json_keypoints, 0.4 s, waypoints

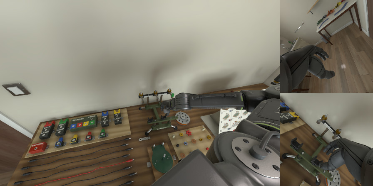R 386 -376 1007, -5 4 -100, 97 -26 -5, 33, tips 12 17 104, 20 62 105, 5 62 106, -8 34 55, -18 33 50. L 469 685 1109, -1 0 -100, 8 -100 0, 44, tips 12 -11 105, 20 -67 105, 6 -68 105, -8 -34 55, -18 -33 50. Base. Head -30 43. Camera 124 -41 1542, 63 -37 -68, -51 -86 0
{"right": {"points": [391.1, -380.7, 1127.1, 360.3, -368.9, 1008.7, 411.1, -382.4, 1005.9], "thumb": [12.0, 16.5, 104.4], "index": [20.3, 61.9, 105.2], "middle": [5.0, 61.5, 105.6], "ring": [-8.4, 34.0, 55.4], "little": [-18.3, 32.7, 49.6]}, "left": {"points": [470.0, 684.8, 1229.3, 471.4, 653.0, 1109.2, 466.3, 717.0, 1109.3], "thumb": [12.4, -10.8, 104.6], "index": [20.3, -67.2, 105.1], "middle": [5.7, -67.9, 104.9], "ring": [-7.9, -33.8, 55.1], "little": [-18.1, -33.2, 49.8]}, "base": [0.0, 0.0, 0.000], "head": [-0.531, 0.752]}

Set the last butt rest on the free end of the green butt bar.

{"right": {"points": [423.2, -411.8, 1161.6, 392.5, -402.6, 1043.1, 444.3, -410.1, 1040.6], "thumb": [12.2, 17.1, 104.5], "index": [20.3, 62.0, 105.2], "middle": [4.9, 61.6, 105.5], "ring": [-8.4, 34.1, 54.9], "little": [-18.0, 32.9, 49.4]}, "left": {"points": [470.0, 684.7, 1229.3, 471.5, 652.9, 1109.2, 466.4, 717.0, 1109.3], "thumb": [12.5, -10.9, 104.6], "index": [20.3, -67.4, 105.1], "middle": [5.7, -68.0, 104.8], "ring": [-7.9, -33.7, 54.6], "little": [-18.0, -33.3, 49.8]}, "head": [-0.530, 0.752]}
